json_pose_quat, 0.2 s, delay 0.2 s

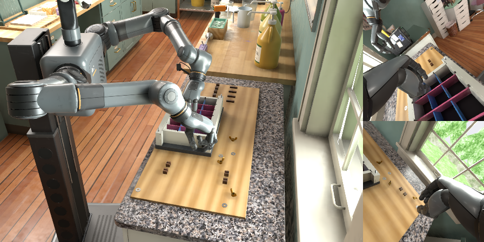R 520 -378 215, -1 0 -100, 100 10 -1, 14, tips 17 32 124, 25 62 124, 6 62 125, -13 40 67. L 482 -82 142, -4 -8 -100, 26 96 -9, 14, tips 17 -31 123, 25 -62 125, 6 -61 124, -13 -41 65. Base. Camera 474 -1245 874, -1 84 -55, 100 2 0
{"right": {"position": [0.520, -0.378, 0.215], "rotation": [0.003, -0.671, -0.741, 0.001], "gripper": 0.014, "thumb": [0.017, 0.032, 0.124], "index": [0.025, 0.062, 0.124], "middle": [0.006, 0.062, 0.125], "ring": [-0.013, 0.040, 0.067]}, "left": {"position": [0.482, -0.082, 0.142], "rotation": [0.013, -0.130, -0.991, 0.042], "gripper": 0.014, "thumb": [0.017, -0.031, 0.123], "index": [0.025, -0.062, 0.125], "middle": [0.006, -0.061, 0.124], "ring": [-0.013, -0.041, 0.065]}, "base": [0.000, 0.000, 0.000]}

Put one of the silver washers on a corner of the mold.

{"right": {"gripper": 0.015, "thumb": [0.017, 0.031, 0.124], "ring": [-0.013, 0.041, 0.066]}, "left": {"position": [0.482, -0.082, 0.143], "rotation": [0.015, -0.130, -0.991, 0.042], "gripper": 0.022, "thumb": [0.017, -0.020, 0.125], "index": [0.026, -0.075, 0.127], "middle": [0.006, -0.053, 0.116], "ring": [-0.013, -0.040, 0.067]}}
